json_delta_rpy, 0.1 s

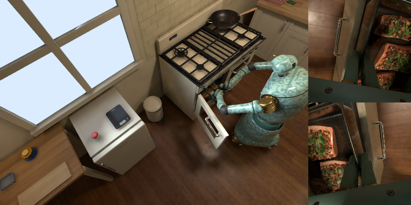R 560 -39 531, 35 -8 -93, -91 19 -36, 7. L 592 111 531, 33 -7 -94, 92 -20 34, 7. Base. Camera 313 1181 2218, 40 -33 -85, -78 -62 -13

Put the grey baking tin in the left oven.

{"right": {"position": {"x": 14.1, "y": -4.2, "z": -2.1}, "rotation": {"roll": 0.2, "pitch": 0.3, "yaw": 0.1}, "grip": 0.05}, "left": {"position": {"x": 13.0, "y": -4.4, "z": -2.1}, "rotation": {"roll": 0.3, "pitch": 0.6, "yaw": 0.3}, "grip": 0.05}}
